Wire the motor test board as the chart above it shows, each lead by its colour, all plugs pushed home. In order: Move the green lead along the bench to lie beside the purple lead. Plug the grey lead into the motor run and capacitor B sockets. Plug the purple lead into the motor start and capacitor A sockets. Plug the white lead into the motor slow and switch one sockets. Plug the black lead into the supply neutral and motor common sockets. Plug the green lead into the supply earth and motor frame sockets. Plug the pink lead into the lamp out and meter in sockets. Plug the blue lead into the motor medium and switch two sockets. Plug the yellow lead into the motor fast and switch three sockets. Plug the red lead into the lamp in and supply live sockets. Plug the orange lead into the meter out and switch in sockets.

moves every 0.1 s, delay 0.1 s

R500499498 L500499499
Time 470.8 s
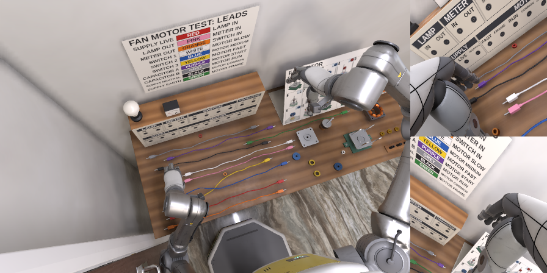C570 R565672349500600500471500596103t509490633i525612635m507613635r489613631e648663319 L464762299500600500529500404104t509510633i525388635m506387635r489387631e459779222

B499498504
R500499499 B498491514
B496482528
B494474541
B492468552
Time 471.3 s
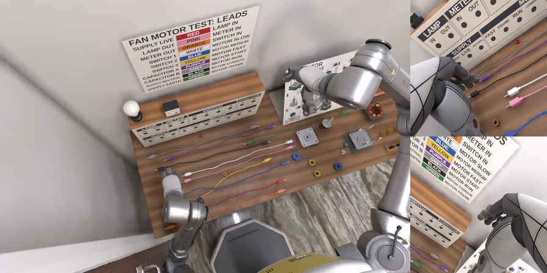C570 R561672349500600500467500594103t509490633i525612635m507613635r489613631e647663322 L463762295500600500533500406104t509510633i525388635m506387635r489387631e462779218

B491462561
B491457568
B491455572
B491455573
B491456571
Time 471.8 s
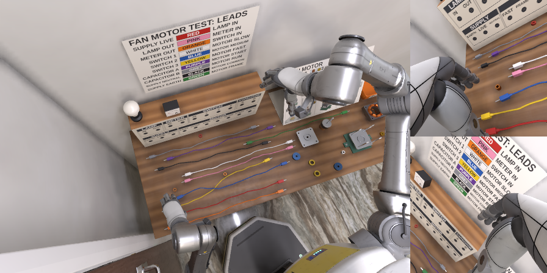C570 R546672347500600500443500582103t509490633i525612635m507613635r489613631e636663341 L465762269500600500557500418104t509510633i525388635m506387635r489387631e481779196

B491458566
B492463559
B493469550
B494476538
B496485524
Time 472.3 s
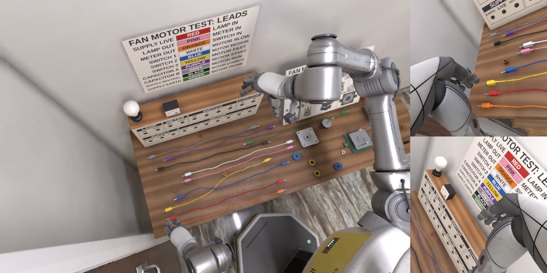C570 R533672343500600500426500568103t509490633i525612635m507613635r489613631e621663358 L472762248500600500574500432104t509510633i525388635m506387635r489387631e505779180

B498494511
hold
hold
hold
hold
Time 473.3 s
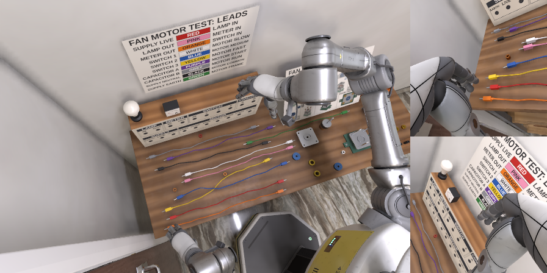C570 R531672341500600500424500565103t509490633i525612635m507613635r489613631e618663360 L473762245500600500576500435096t509510633i522388635m506409633r488400632e510779177

Lm501531454r501546447
Lm501509473r502517460
Lr501502484
Lm500500497r501501493
Lm500500498r500499495
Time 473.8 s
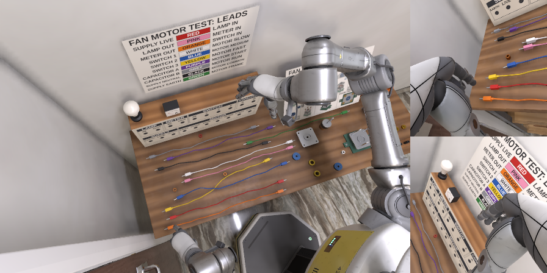C570 R531672342500600500424500565103t509490633i525612635m507613635r489613631e618663360 L473762245500600500576500435074t509510633i517388634m506453582r489457576e510779177

Ri499500500m500495500r500499500
Ri496500500m499469495r499481501
Ri494500500m499443473r499449488
Ri493500499m500446455r500435456
Rm501470454r501454447
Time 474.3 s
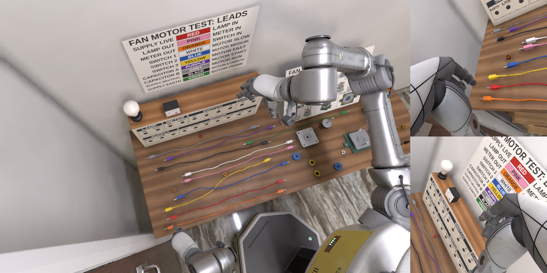C570 R531672341500600500424500565082t509490633i520611635m506565619r488574626e617663360 L473762245500600500576500435074t509510633i517388634m507453580r489456572e510779177

Rm501491477r502483460
Rm501497492r501498484
Rm500499495r501499493
Rr500501495
hold
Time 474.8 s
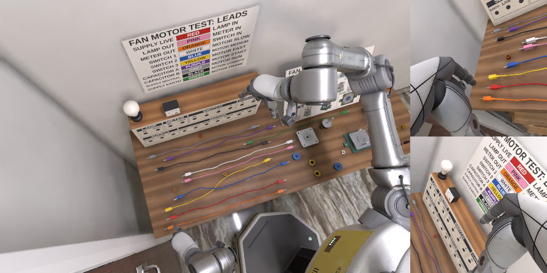C570 R531672341500600500424500565071t509490633i517608636m507547582r489542574e618663360 L473762245500600500576500435074t509510633i517388634m507453580r489456572e510779177

hold
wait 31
R502501499501501499500t501505501i499500500 L504500505500501500500t501495501i500508502
R502503500t501508501i499496500e502496499 L509500512500502501500t501492501i499512502
R503506501502502498500t502511501i500493500e504494499 L516500522499503502500t502489501i500513501
R506509502503503496500t502510500i501491500e503493498 L523501531499504502500t502490500i500511500
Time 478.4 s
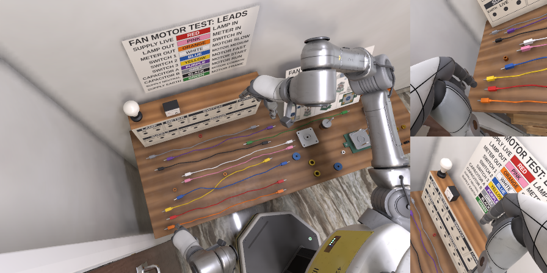C570 R531673342501600501425500566065t509495634i516606636m507547580r489543572e618662360 L474762248500600500575500434065t509505634i516395636m507453580r489456572e510779179

R507513503504504494500t501509500i500491500e503492498 L527502538499505502500t501491500i500509500
R507516504504505493500t502509500i500490500e503489497 L529502542498506502500t502491500i500509500
R507518504505506493500t502510500i500491500e502489497 L530502544498506502500t502490500i500510500
R508520504506506492500t501509500i500491500e501489496 L530502544499506503500t502491500i500510500
R509520504506506492500t502509500i500491500e499489496 L530502543499506503500t502491500i500510500e500494530
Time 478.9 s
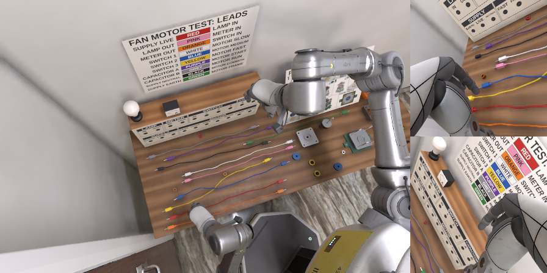C570 R535681344513599507431503572042t512510634i516590636m507547580r489543572e620657358 L489763268495600496568501427041t512490634i516412636m507453580r489456572e511778194

R509519504506506492500t502509500i500490499e497490496 L530502542499506502500t502491500i500510500e490487526
R508519505505506492500t501508500i500490499e495490495 L530501543499507502500t501492500i500511500e484482525
R507520504505506492500t501507500i500489500e494491495 L530502543499507502500t501492500i500507500e484480527
R508521504506506492500t501508500i500490500e492491495 L530502543499506502500t501492500i500507499e482476529
R508521504506506492500t502509500i500496500e490491494 L530503543500506501500i500503499e479471530
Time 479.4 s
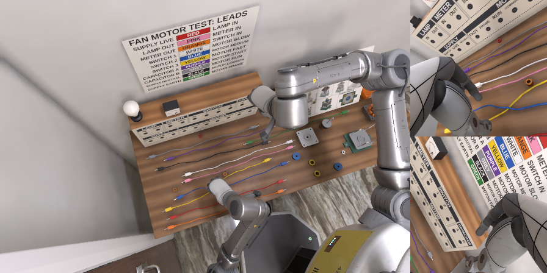C570 R540692348529595514441506580021t514523634i516576635m507547580r489543572e619651356 L506765292488599494559502419020t514477634i516427636m507453580r489456572e507770211

R508520504506506492500t501504500i500497500e489492494 L530503542500506501500t500495499i501510498m500500499r500500499e479466531
R508520504506506492500t501504500i500498500e487493494 L529503542499506501500t500499500i500501500m500500501e481462534
R508520504506506492500t500503499i500495499r500500499e486493493 L529503542499507501500t500498500m500500501e486459537
R508520505506506492500t500501500i500499500e484494493 L530503543500507501500t500495499i500502499m500501500e491457538
R508520505505506492500t500501500e483495493 L530503542500506502500t501487497i502512497m500500496r500500497e496454539
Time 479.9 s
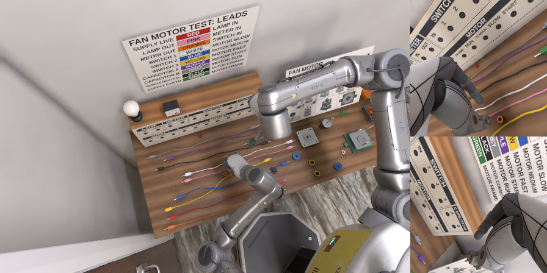C570 R545704351546587520452505587009t515532634i517568635m507547580r489543572e614646353 L522767316483598492549501413011t515470634i517433635m507453581r489456571e498751230

R508520504505506492500e481495492 L529504542499506501500t500499500i499498500m500500499r500500501e503455540
R508521504506506492500e480497491 L529504542499506501500t500498500i499500500r500500501e515468537
R507521504506506492500e478498491 L529503542500506501500t499505502i498492502m500500502e526482534
R507519504505505492500e478498491 L526507537500507501500e529491528
R507517504505505493500e479498491 L523513531500507501500e524488522
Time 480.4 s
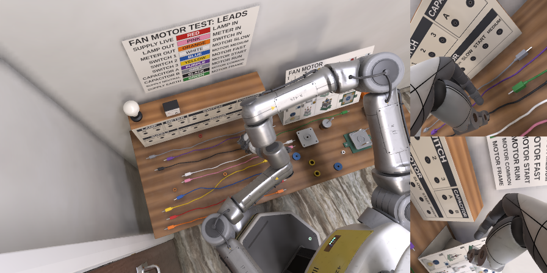C570 R550716355561576522463503593009t516533634i517569636m507547580r489543571e605644348 L538770340477597490540500408004t516465634i517436634m507453580r489456571e505732252

R506514502504504494500e482500492 L516519521500506502500t500501500e514483517
R504511501503503495500e485502494 L509522512500505501500e506483511
R503508500503502497500e488502495 L504519504501504500500i500499500e501489505
R502504500502502498500e492500496 L501513500501502500500e499495502
R501501499e495500497 L500506498e499499500
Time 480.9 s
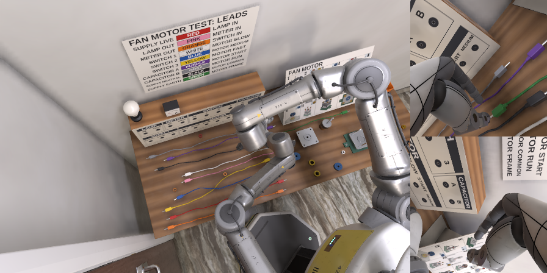C570 R554723357570568522470500595008t516533634i517569636m507547580r489543571e596643344 L546780351472596491530500405008t516467634i516432635m507453580r489456571e513724260

hold
hold
hold
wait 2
R500498497 L500499497
hold
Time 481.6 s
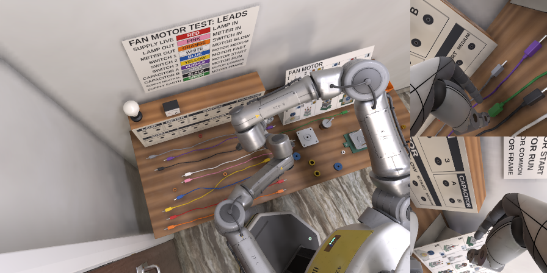C570 R554724357571567521471500596008t516533634i517569636m507547580r489543571e595642344 L546782351473596492530500404009t516467634i517432635m507453580r489456571e512724260

L500498498
hold
hold
L501502501500501500500e502497502
L501505503e503494504
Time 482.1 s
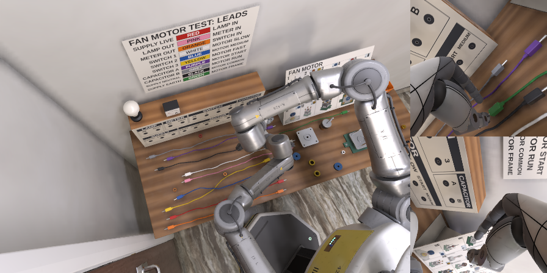C570 R554724357571567521471500596008t516533634i517569636m507547580r489543571e595642344 L546782350473596492530500404009t516467634i517432635m507453580r489456571e512724260

L500507502500501500500e502494504
L500509500500502499500e500496502
L500509499e501497502
L500508498500500500500e502497502
L500508498e503497503
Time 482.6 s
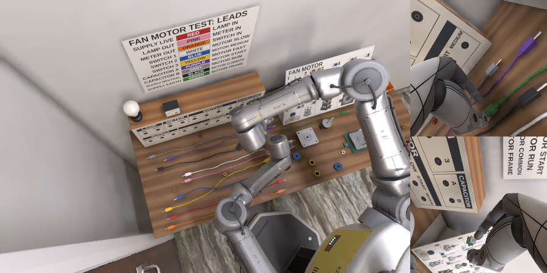C570 R554724357571567521471500596008t516533634i517569636m507547580r489543571e595642343 L546787352473596492527500404009t516467634i517432635m507453580r489456571e513721261

L500507499e502497502
L500505499e502499501
L500503498
L500501498
hold
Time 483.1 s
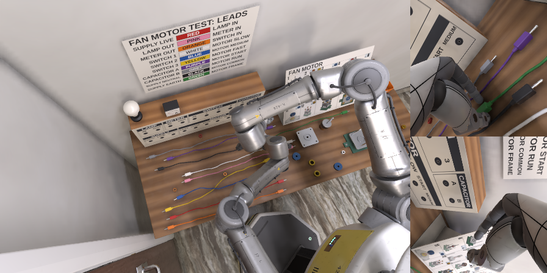C570 R554724357571567521471500596008t516533634i517569636m507547580r489543571e595642344 L546791352473596492527500404009t516467634i517432635m507453580r489456571e513720262

hold
Lt500497500i500502500
Lt501495500i500504500
hold
Lt501496500i501505500
Lt501496500i501506500
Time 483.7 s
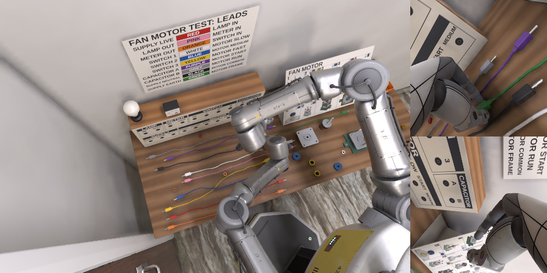C570 R554724357571567521471500596008t516533634i517569636m507547580r489543571e595642344 L546791352473596492527500404004t516463634i517433636m507453580r489456571e513720262

Li501506500
Lt500496499i501507498
Lt501485494i503517493m500500497r500500498
L499499498t503474489i505527488r500500497
L498496497t503471487i505528486m500500496r500500497
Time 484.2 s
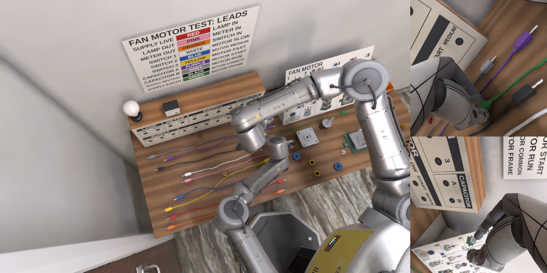C570 R554724357571567521471500596008t516533634i517569636m507547580r489543571e595642344 L546790352473596492527500404000t517461634i517437635m507453578r489456570e513720262

L492492496t503475490i505525489m500500497r500500497
L483488495t502483494i503517493m500500497r500500497
L472488492t501487496i502513496m500500497r500500497
L462491489t501487496m500500497r500499497
L456495488t501487496m500500497r500499497e472493482
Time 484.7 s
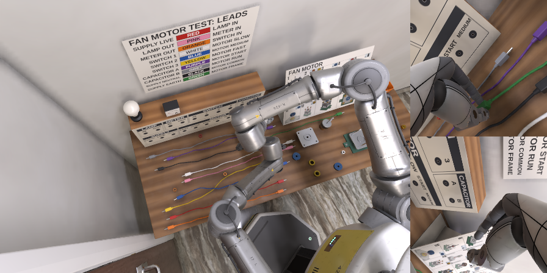C570 R554724357571567521471500596008t516533634i517569636m507547580r489543571e595642343 L536786350473596492527500404000t517461634i517437636m507453574r489456565e507717259

L454497487t501487495m500500497r500499497e472493480
L454498485t501487495m500500497r500499497e473495478
L453499485500499500500t501487495m500500497e475496477
L453500485t501487496m500499497r500499499e477497477
L453500485t501487496r500499499e479497478
